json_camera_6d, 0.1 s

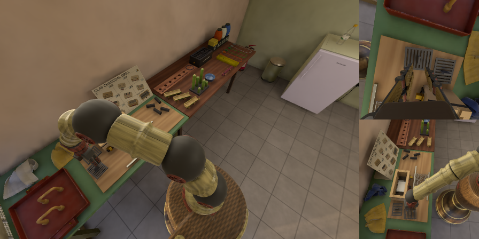R -519 253 855, -12 60 79, -91 -39 15, 32. Base. Camera 953, 1 -58 -81
{"arm": {"position": [-0.519, 0.253, 0.855], "rotation": [-0.397, 0.705, -0.588, -0.910, -0.385, 0.153], "gripper": 0.032}, "base": [0.000, 0.000, 0.000]}

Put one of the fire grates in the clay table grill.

{"arm": {"position": [-0.526, 0.259, 0.850], "rotation": [-0.463, 0.577, -0.673, -0.874, -0.426, 0.236], "gripper": 0.032}, "base": [0.000, 0.000, 0.000]}
